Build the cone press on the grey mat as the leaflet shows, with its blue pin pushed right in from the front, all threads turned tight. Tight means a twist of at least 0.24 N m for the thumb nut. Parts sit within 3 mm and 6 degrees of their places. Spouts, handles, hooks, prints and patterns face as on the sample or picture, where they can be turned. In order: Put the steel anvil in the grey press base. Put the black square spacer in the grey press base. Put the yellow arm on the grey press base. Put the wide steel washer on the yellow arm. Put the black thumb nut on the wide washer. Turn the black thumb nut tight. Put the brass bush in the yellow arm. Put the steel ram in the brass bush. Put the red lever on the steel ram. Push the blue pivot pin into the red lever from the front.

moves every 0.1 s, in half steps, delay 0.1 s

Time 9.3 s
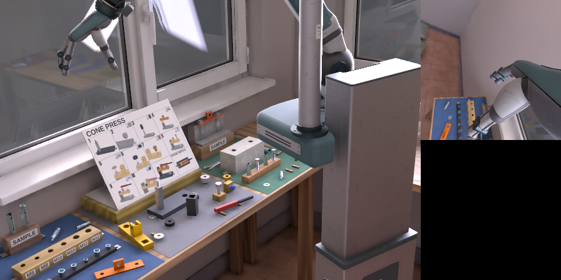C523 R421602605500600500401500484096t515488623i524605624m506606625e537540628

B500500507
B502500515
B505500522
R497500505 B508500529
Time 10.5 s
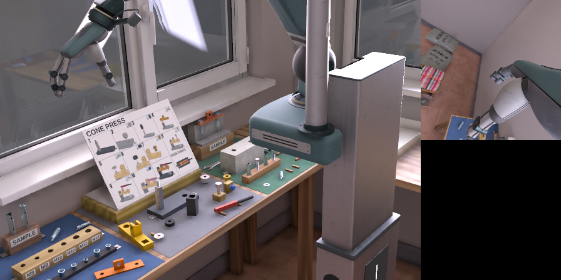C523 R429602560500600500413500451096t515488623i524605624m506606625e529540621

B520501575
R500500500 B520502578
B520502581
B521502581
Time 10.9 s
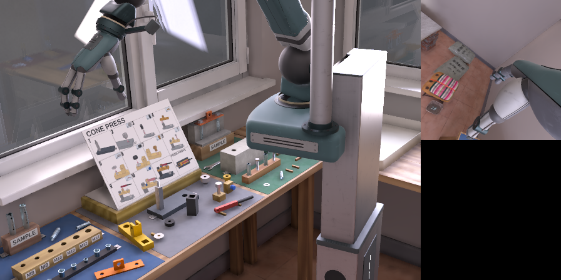C523 R440602536500600500425500434096t515488623i524605624m506606625e526540617

B522502581
B522502583
B522502583
B521502583
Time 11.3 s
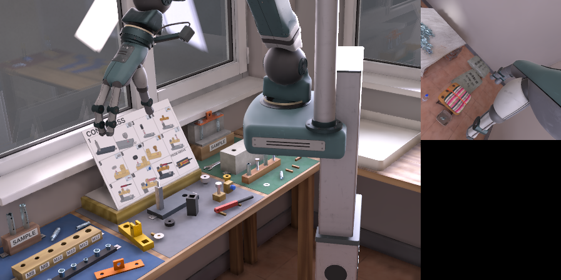C523 R460602510500600500444500417096t515488623i524605624m506606625e523540610

B521502582
B521502580
B521502577
B520502575
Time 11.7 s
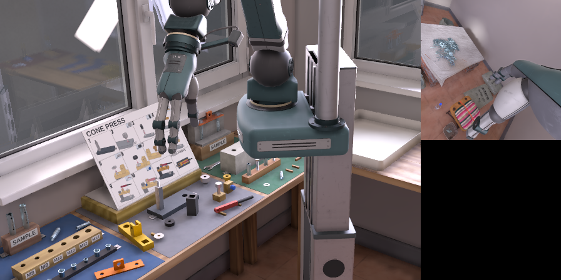C523 R489602489500600500469500405096t515488623i524605624m506606625e522540601

B518502572
B517502568
B517502564
B516502559
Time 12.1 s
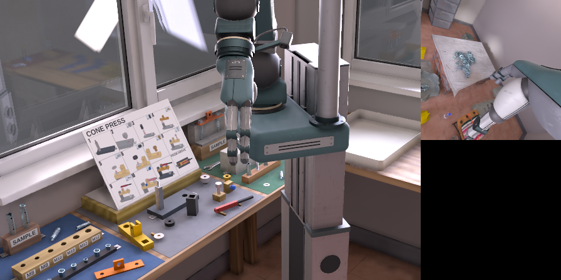C523 R515602478500600500490500400096t515488623i524605624m506606625e522540595

B514501554
B512501548
R502498501 B511501544
B510501539
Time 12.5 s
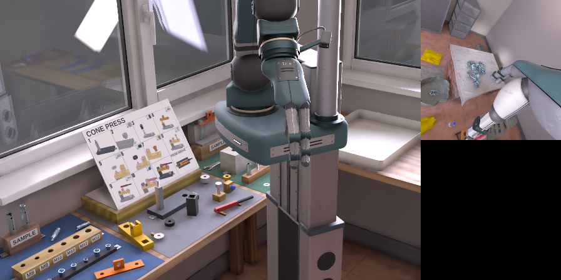C523 R532602475500600500504500400096t515488623i524605624m506606625e523540592

R497500501 B508501532
B506501525
B504501519
B503501512
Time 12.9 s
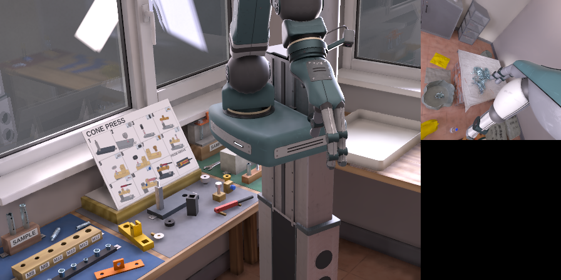C523 R543602473500600500512500401096t515488623i524605624m506606625e524540589

R497500501
hold
hold
R502498501
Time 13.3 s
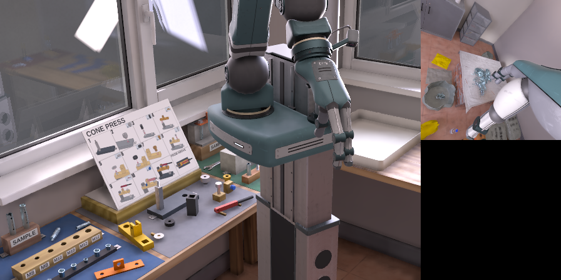C523 R544602473500600500514500401096t515488623i524605624m506606625e524540589

hold
hold
hold
B496500500
B485500500
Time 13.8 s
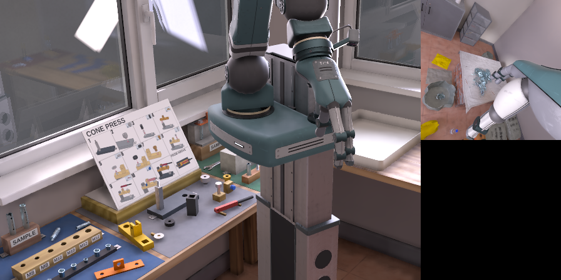C523 R544602473500600500514500401096t515488623i524605624m506606625e525540589

B475500501
B473500506
B483500509
hold
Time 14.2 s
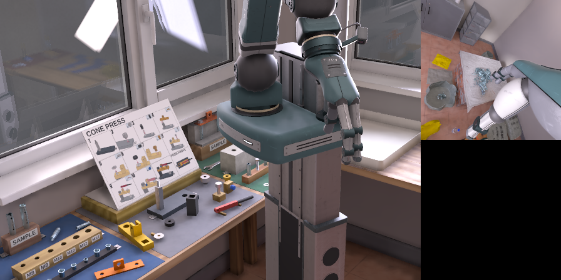C523 R552602478500600500513500401096t515488623i524605624m506606625e533540594

hold
hold
hold
hold
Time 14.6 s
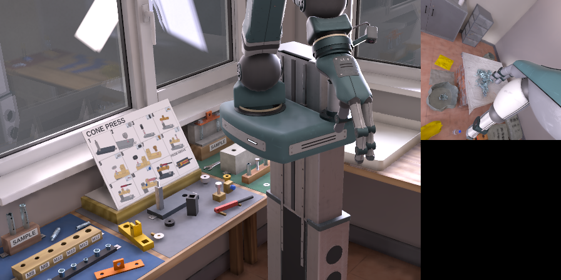C523 R553602478500600500514500401096t515488623i524605624m506606625e533540593

hold
hold
hold
hold
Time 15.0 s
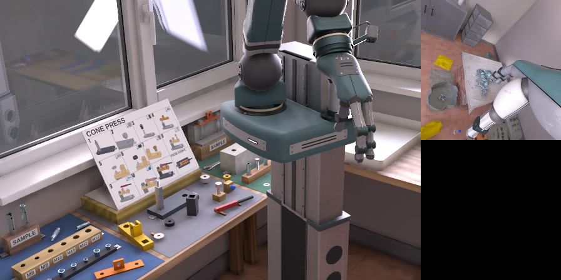C523 R553602478500600500514500401096t515488623i524605624m506606625e533540593

R487500502500502500500t500502501i500497501m500498500
R468500500500506500500t500511501i500485501m500488500
R440502500501512498500t500512501
R416502503499518497500t500512501i500489500m500488500
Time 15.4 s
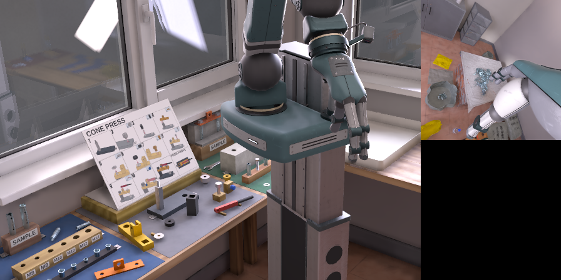C523 R550602478500600500512500401095t515491624i524600626m506602625e532540594

R401502504498520499500t500508501i500490500m500488500
R392504503500522500500t500504499i500489500m500488500
R388504503501522498500t500503498i500489500m500488500
R386506502500522500500t500506499i500496500m500493500
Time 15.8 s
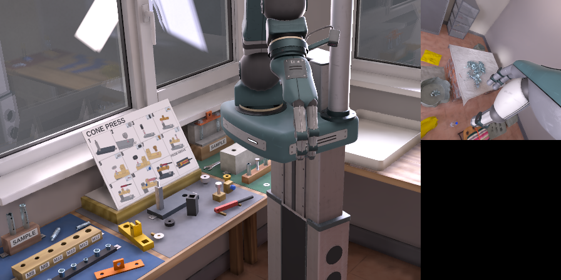C523 R530603479501600500497500400065t515504625i524583626m506586625e528539595

R386506506498522499500t500509500i500496500m500495500
R387506509498524499500t500511500m500496500
R386504514498524499500t500503500i500496500
R386506518500522500500t501512498i499492498m500491498
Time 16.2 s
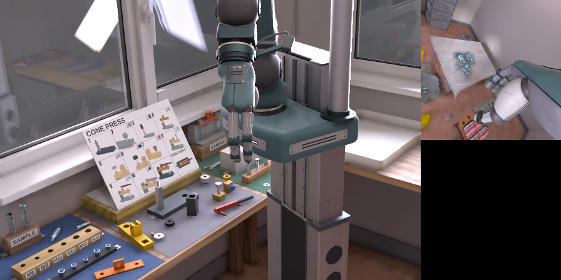C523 R507604479503600499480499402049t515513625i524577626m506577625e522539596

R388508523500522500500t500503500i500498500m500498500
R390510527500522500500t500513498i500496499m500495499
R392510533498522499500t499498501i500504501m500504501
R391510537498522499500
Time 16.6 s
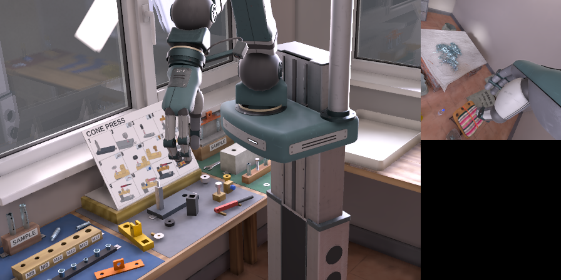C523 R481606485504600498462500408033t515523624i524571625m506571625e515540597

R393510543498522499500t500494501
R397512547499522497500
R400514554499522497500
R401514556498522499500
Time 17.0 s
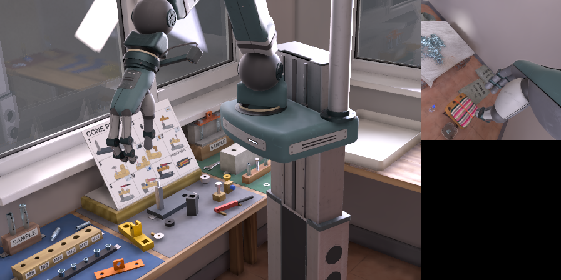C523 R459609493505600496446499416042t515518625i523575626m506576625e509540599

R404514560498522499500
R406516564500522500500
R409518568500522500500
R412518570498522499500
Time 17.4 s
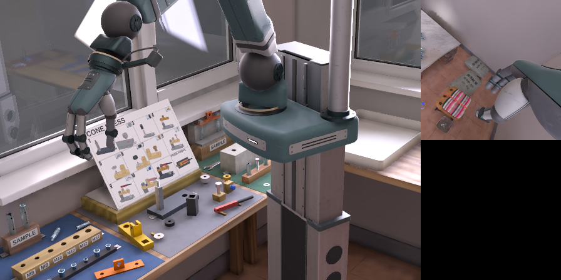C523 R439612506505600495433499426042t515518625i523575626m506576625e504540602

R415518573498522499500
R417520577498522499500
R422520580498522499500
R425520584498522499500
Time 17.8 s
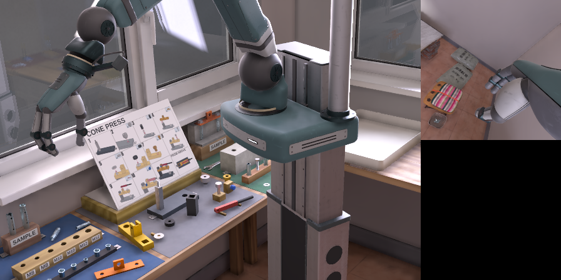C523 R421616522505600493421499439042t515518625i523575626m506576625e500540606

R428522586498522499500
R432524588498522499500
R435524590500522500500
R436524592500522500500
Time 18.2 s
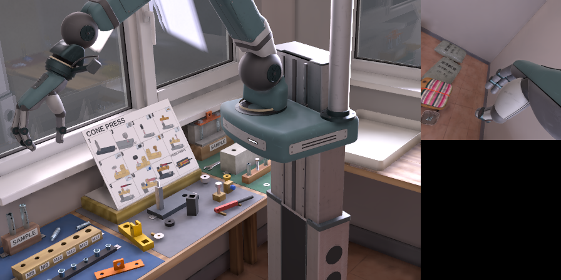C523 R406621539504599491412499453042t515518625i523575626m506576625e496541610

R441524595499522502500
R445526597497522501500
R449526598498522499500
R452528600498522499500
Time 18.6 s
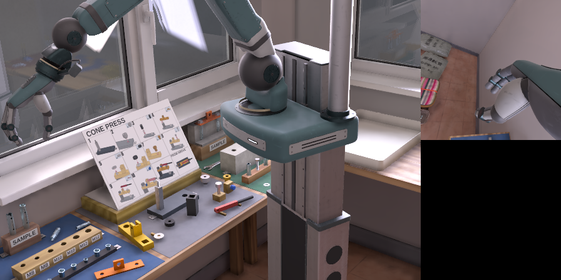C523 R394627559502599489405499469042t515518625i523575626m506576625e491541614

R456530602500522500500
R461530604500522500500
R466530605499522502500
R470530605497522501500
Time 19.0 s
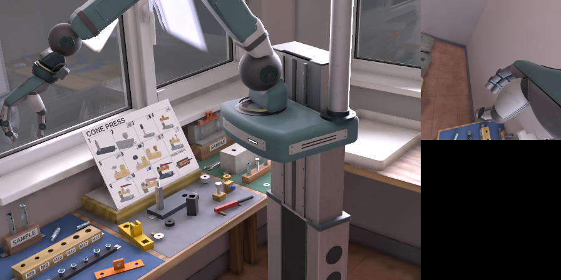C523 R385633580501599487401499485042t515518625i523575626m506576625e487542620

R473530604498522499500
R476532606500522500500
R483534607500522500500
R484534608499522502500
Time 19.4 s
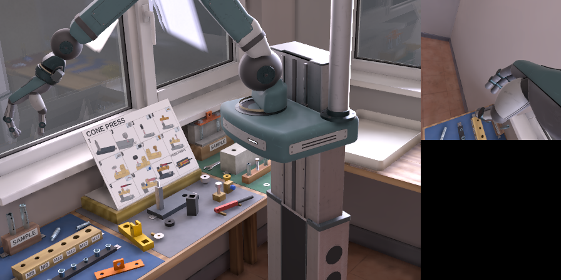C523 R380639599499599486400499500042t515518625i523575626m506576625e484543624

R489534609499522502500
R494536607498522499500
R497538606498522499500
R501538607499522502500
